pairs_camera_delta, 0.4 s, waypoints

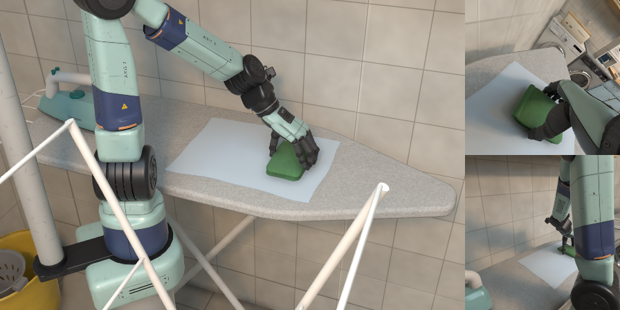R 144 2 1378, 4 82 58, 92 19 -33, 80, tips 15 -1 125, 21 94 125, 4 93 125, -13 93 122, -28 92 108. Camera 1699, -3 -82 -58

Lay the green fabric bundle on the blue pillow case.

position x=+0 y=+1 z=+1 grip=+1 thumb thumb_x=+0 thumb_y=-1 thumb_z=+0 index index_x=+0 index_y=+1 index_z=+0 middle middle_x=+0 middle_y=+1 middle_z=+0 ring ring_x=+0 ring_y=+2 ring_z=+0 little little_x=+0 little_y=+0 little_z=+0
